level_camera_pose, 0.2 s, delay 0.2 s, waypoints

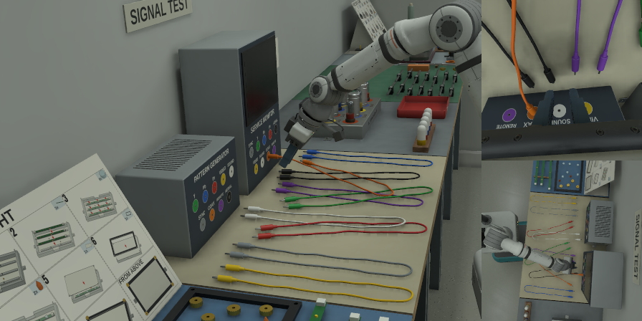R 80 567 1608, -48 86 20, -38 0 -92, 23. Camera 631, -2 33 94, 100 7 0
R520642652452586520462500408023

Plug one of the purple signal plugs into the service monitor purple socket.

R521647645453586520460500408023
